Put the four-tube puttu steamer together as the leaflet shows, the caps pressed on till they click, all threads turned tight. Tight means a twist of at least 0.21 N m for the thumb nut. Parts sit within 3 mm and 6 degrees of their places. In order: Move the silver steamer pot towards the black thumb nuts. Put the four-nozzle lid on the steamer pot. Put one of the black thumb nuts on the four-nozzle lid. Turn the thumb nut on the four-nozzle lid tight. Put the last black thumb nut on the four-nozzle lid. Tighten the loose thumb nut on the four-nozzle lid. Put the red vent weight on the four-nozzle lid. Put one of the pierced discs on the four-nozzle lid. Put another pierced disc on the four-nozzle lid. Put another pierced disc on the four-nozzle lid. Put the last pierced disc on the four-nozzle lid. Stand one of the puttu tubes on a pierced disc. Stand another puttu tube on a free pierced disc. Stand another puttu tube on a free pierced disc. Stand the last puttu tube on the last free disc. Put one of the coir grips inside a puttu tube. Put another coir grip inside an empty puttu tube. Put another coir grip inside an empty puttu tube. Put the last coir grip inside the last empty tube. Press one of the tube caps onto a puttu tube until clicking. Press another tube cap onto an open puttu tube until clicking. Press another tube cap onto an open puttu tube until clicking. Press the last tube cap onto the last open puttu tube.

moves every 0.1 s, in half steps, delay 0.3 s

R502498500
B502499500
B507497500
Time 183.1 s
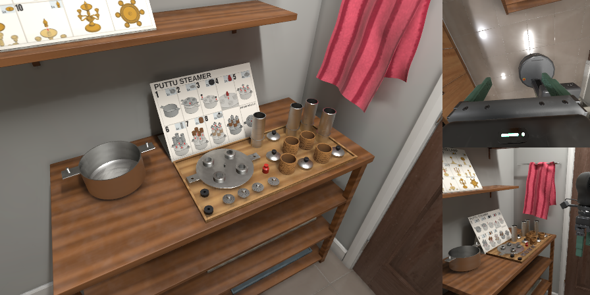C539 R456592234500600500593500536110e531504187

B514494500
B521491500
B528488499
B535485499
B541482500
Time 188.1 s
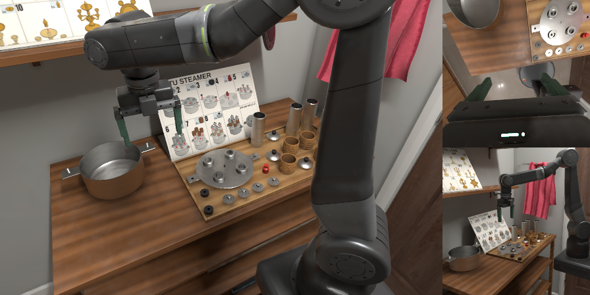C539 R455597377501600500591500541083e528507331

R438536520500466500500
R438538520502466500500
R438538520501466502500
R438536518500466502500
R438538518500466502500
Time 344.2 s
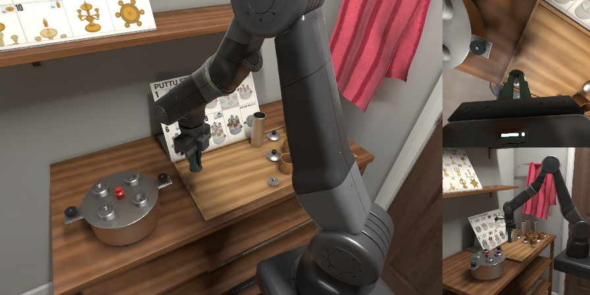C539 R475637397501600500554500584012e519514347

R402478487
R405480485
R411486487
R425494488
R443502490
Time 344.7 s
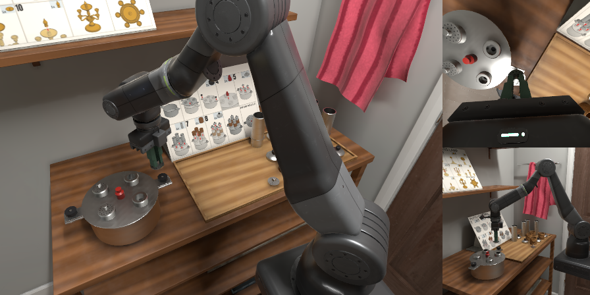C539 R445631393501600500554500584012e506520345

R462512495
R479522495
R492526498
R500524500
R502514499
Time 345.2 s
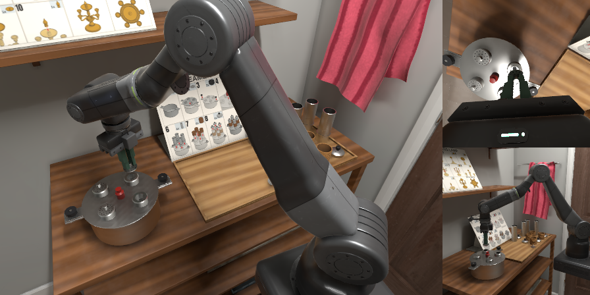C539 R433633392500600500554500584012e497526346

hold
hold
hold
hold
hold
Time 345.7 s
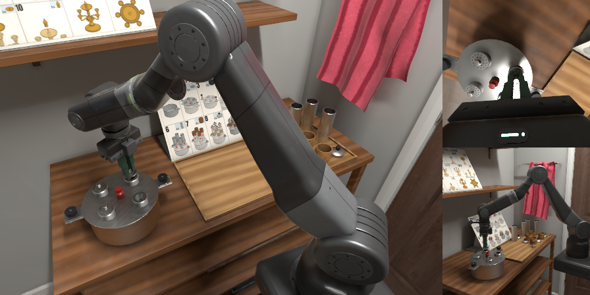C539 R432637392500600500554500584012e496527346

R504496501
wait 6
R503500497
R503504495
R503506497
R502508499
R502508499
R502508499
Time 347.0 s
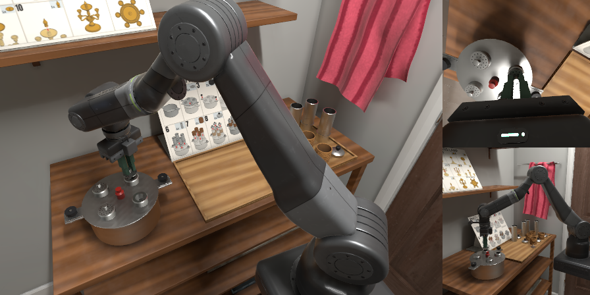C539 R433638391500600500554500584012e495528346

R502508499
R504508499
R504506499
hold
hold
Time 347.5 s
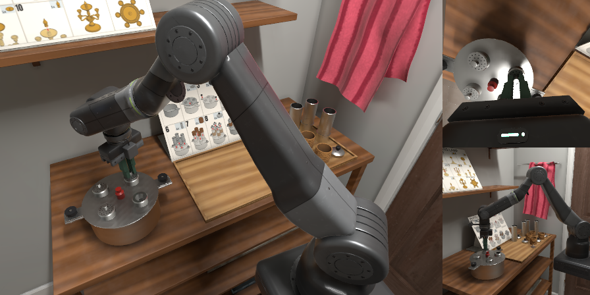C539 R432640391500600500554500584012e494529347

R502498499
hold
hold
hold
R502498499500500500511
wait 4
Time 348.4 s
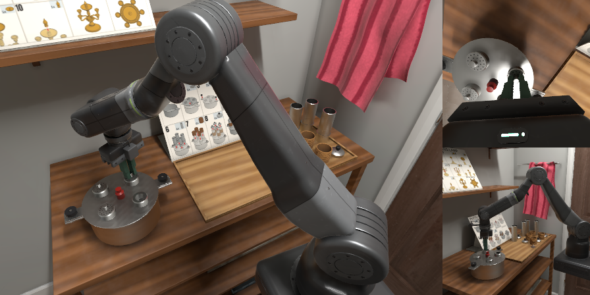C539 R433641391500600500554500584012e494529347

hold
R502486499
R506474499
R522466503
R544468506500500500505
R571478511
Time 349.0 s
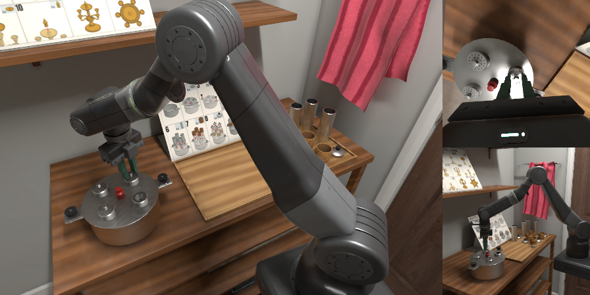C539 R433638391500600500554500584023e495527346

R593494514
R603506516
R603512516
R601514516
R601514518
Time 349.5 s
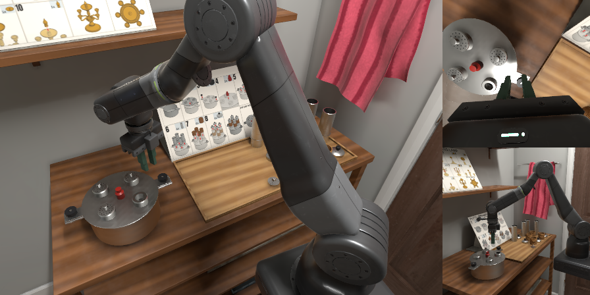C539 R456635395500600500554500584028e508519347

R603514518
R603514516
R603516516
R603516516
R601514518
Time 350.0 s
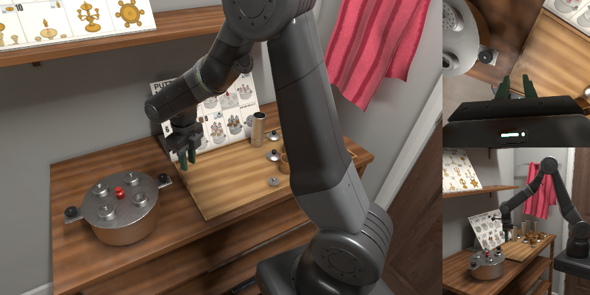C539 R481639400500600500554500584028e520514349

R601514518
R601516516
R601516516
R601516516
R601516516
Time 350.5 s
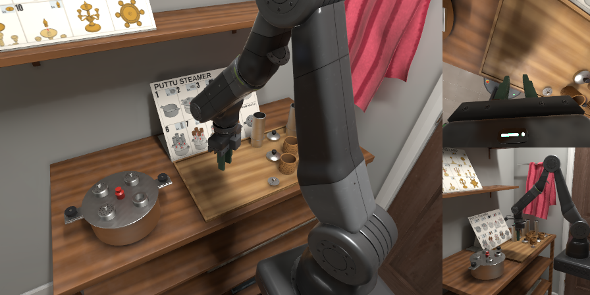C539 R511644405500600499554501584028e531511353

R597520517
R591524516
R577528514
R561530511502500499500
R542536506
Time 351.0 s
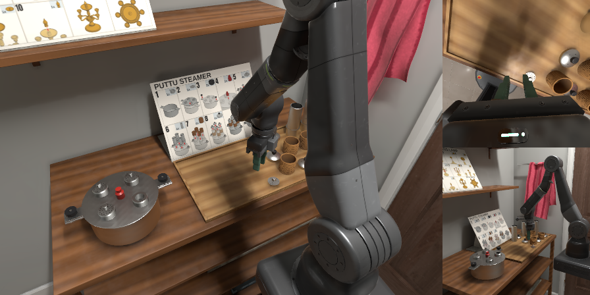C539 R537650410499600499554501584028e540512361

R524540504
R510536500
R502528499
R500514498
hold
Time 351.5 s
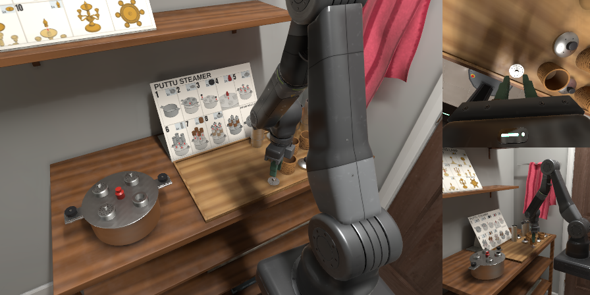C539 R546659411500600500554500584028e542517372

hold
hold
hold
R498500500
hold
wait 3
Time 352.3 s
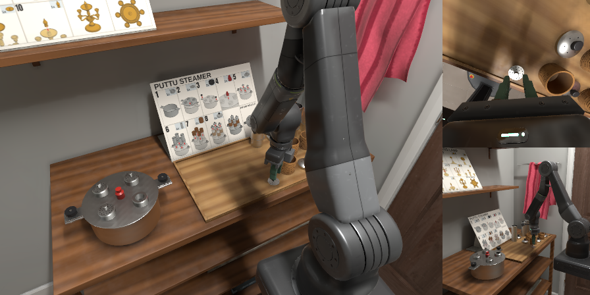C539 R545661411500600500554500584028e541518373

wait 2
R498512500
R498524500
R500526500
R500522498
R500512498
hold
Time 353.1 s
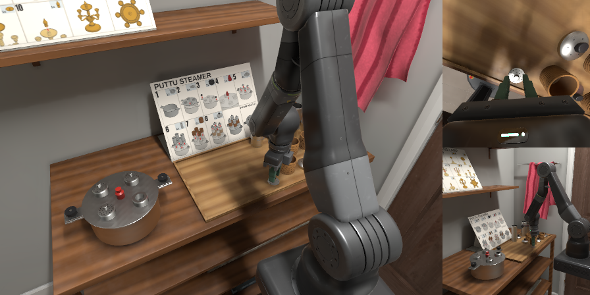C539 R545666412500600500554500584028e540521377

hold
R500500498500500500479
hold
hold
hold
hold
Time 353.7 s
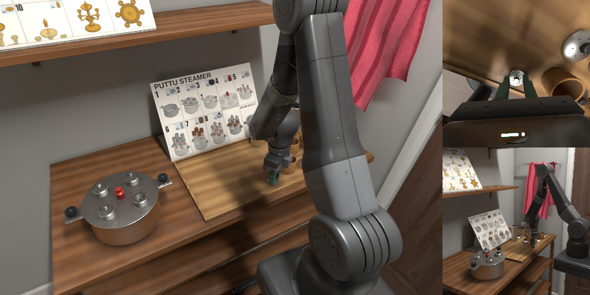C539 R545667412500600500554500584028e539522379

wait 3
R500484498
R495468497
R472454487500502500500
R446448477500504500500
R425448468500506500500
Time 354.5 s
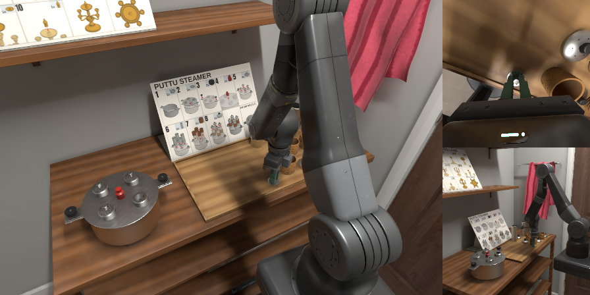C539 R545664412500600500554500584012e540520376

R414454465500510502500
R408460462500514502500
R405462461500516502500
R402466462500518502500
R402468462498518501500
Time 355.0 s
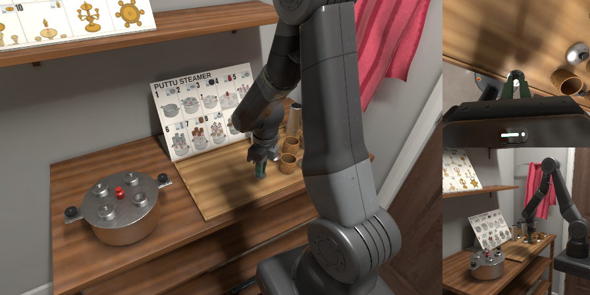C539 R527652404500600501559499580012e534512358

R405468461498518501500
R405468461500518502500
R402470462500518502500
R402470462500518502500
R404470463498518501500
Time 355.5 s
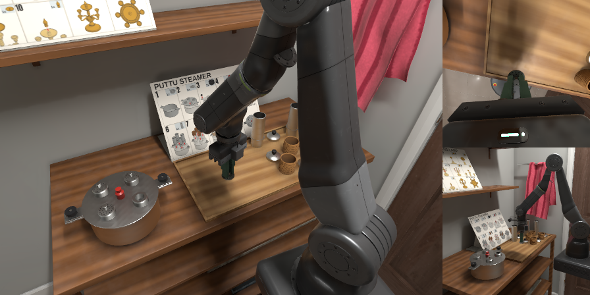C539 R497642393500600501573499568012e528510345

R405470461498518501500
R403472460500518500500
R402472462500518500500
R404476463500516502500
R410482464500512502500
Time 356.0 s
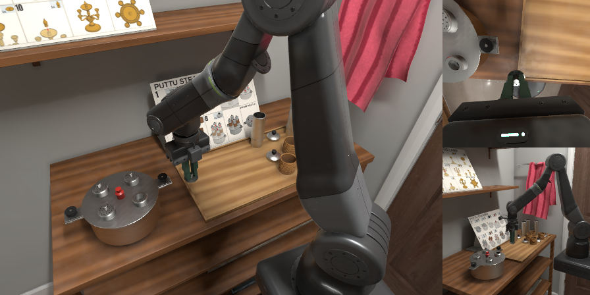C539 R470634382500600500584499554012e520511338

R423490469500506502500
R438498475500504502500
R459512484
R476522490
R491528496
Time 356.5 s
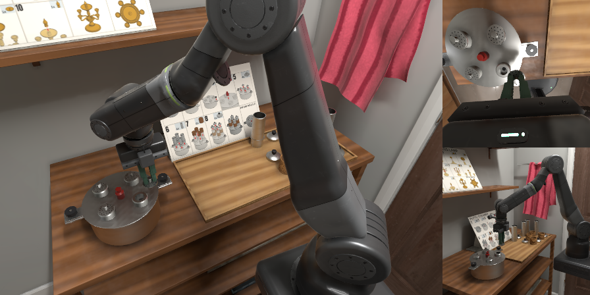C539 R447630373500600500589500546012e510515335

R499524498
R502514499
hold
hold
hold
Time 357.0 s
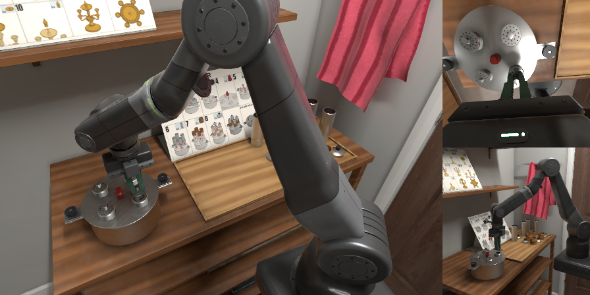C539 R443636372500600500589500546012e505518336

hold
hold
R504500501
hold
hold
R502498499
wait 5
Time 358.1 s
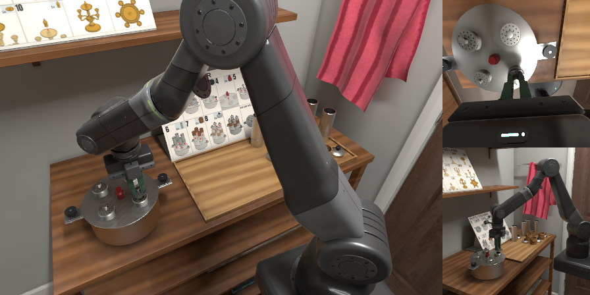C539 R444637372500600500589500546012e505518336

R502500499
R502504499
R503508497
R502510499
R502508499
R502508499
R502510499
R502510500
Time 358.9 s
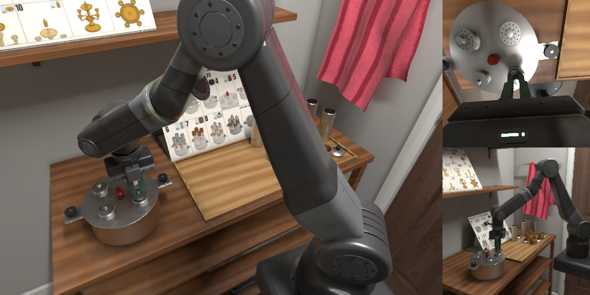C539 R444639372500600500589500546012e504519336

R502506500
hold
hold
R502500499500500500511
hold
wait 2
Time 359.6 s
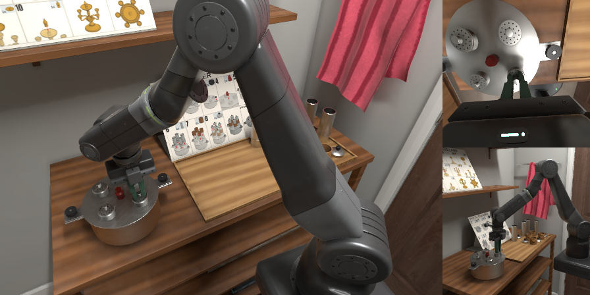C539 R444641372500600500589500546012e502520336

R502498500
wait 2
R502486500
R506472501500500500540
R524462512500500500540
R543462525500500500540
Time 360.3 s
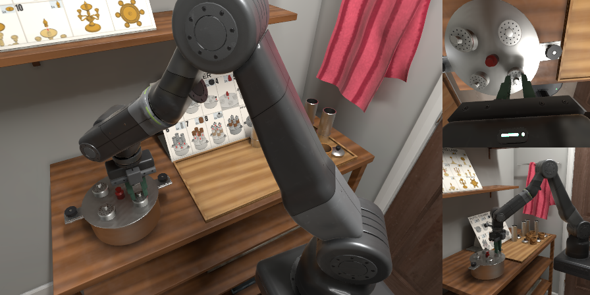C539 R444639372500600500589500546023e503519336

R566468541500500500531
R583476551
R590482554
R592486555500500500500
R591488557
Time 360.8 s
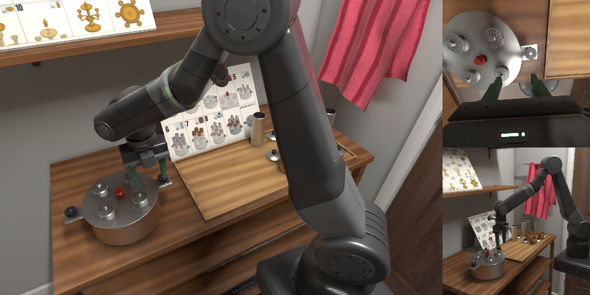C539 R457631380500600500589500546064e514513338

R589490556
R592494555
R591494557
R591494557
R591492557
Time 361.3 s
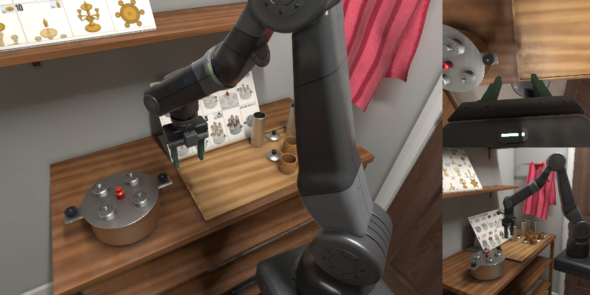C539 R484629397499600500589501546064e527509343

R592494555
R590494554
R589494556
R591494557
R591494557
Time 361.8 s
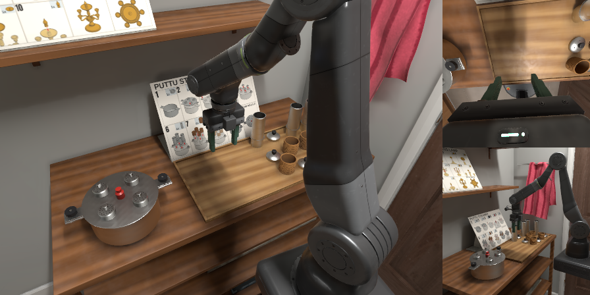C539 R507627411499600500589501546064e537508348

R589494556
R589494556
R589494556
R589492556
R590494554
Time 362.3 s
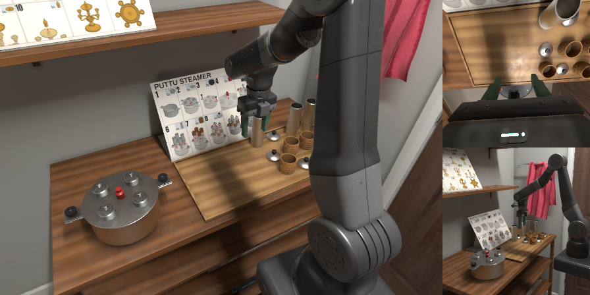C539 R534626429499600500589501546064e545509356

R590494554
R590494554
R589492556
R590494554
R588494554
